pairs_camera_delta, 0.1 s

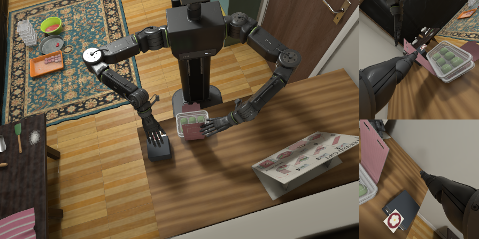R -116 54 1138, 10 42 90, 36 83 -42, 25, tips 47 87 63, 22 121 81, 4 129 86, -15 121 81, -33 101 74. L 188 42 1148, -1 43 90, 99 -14 8, 26, tips 47 -87 62, 22 -122 80, 3 -129 86, -15 -122 82, -33 -103 71. Base. Camera 2049, -9 -42 -90

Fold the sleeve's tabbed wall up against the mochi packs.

R: position x=+0 y=-1 z=+0 grip=-1 thumb thumb_x=+0 thumb_y=+0 thumb_z=-1 index index_x=+0 index_y=+1 index_z=-1 middle middle_x=+1 middle_y=+0 middle_z=+0 ring ring_x=+0 ring_y=+0 ring_z=+1 little little_x=+0 little_y=+2 little_z=-3 | L: position x=+12 y=+3 z=-3 rotation rx=-0.6 ry=-0.7 rz=-2.4 grip=-1 thumb thumb_x=+0 thumb_y=+0 thumb_z=+0 index index_x=+0 index_y=+0 index_z=+0 middle middle_x=+0 middle_y=+0 middle_z=+0 ring ring_x=+0 ring_y=+0 ring_z=+0 | base forward=-6 left=+10 turn_left=-1.9
